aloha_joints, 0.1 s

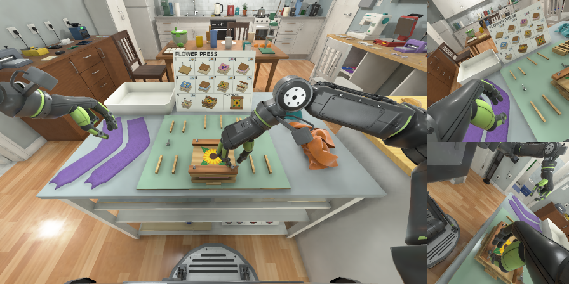R joints 95 46 -82 117 114 -65 -25, 354 -61 920, -1 -1 -100, -10 99 -1, 16, tips 15 31 124, 24 62 126, 7 63 125, -10 40 66, -22 39 59. L joints 81 84 -55 121 90 -75 45, 417 310 981, 0 -27 -96, -100 -1 0, 24, tips 15 -28 124, 24 -67 125, 6 -67 125, -10 -40 67, -22 -39 60. Torso joints 288. Base. Head 0 46. Camera 102 1 1258, 70 0 -72, 0 -100 0
[1.411, 1.463, -0.959, 2.119, 1.564, -1.310, 0.780, 0.25, 0.015, -0.028, 0.124, 0.024, -0.067, 0.125, 0.006, -0.067, 0.125, -0.010, -0.040, 0.067, -0.022, -0.039, 0.060, 1.652, 0.796, -1.425, 2.049, 1.982, -1.141, -0.440, 0.17, 0.015, 0.031, 0.124, 0.024, 0.062, 0.126, 0.007, 0.063, 0.125, -0.010, 0.040, 0.066, -0.022, 0.039, 0.059, 0.288, 0.000, 0.000, 0.000, -0.001, 0.801]

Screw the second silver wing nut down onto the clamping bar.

[1.409, 1.463, -0.956, 2.118, 1.564, -1.311, 0.779, 0.25, 0.015, -0.027, 0.124, 0.023, -0.066, 0.125, 0.006, -0.067, 0.125, -0.010, -0.040, 0.067, -0.021, -0.039, 0.060, 1.583, 0.660, -1.360, 1.848, 2.173, -1.405, -0.962, 0.17, 0.015, 0.032, 0.124, 0.024, 0.063, 0.125, 0.006, 0.062, 0.125, -0.010, 0.040, 0.067, -0.021, 0.039, 0.059, 0.288, 0.000, 0.000, 0.000, 0.000, 0.801]
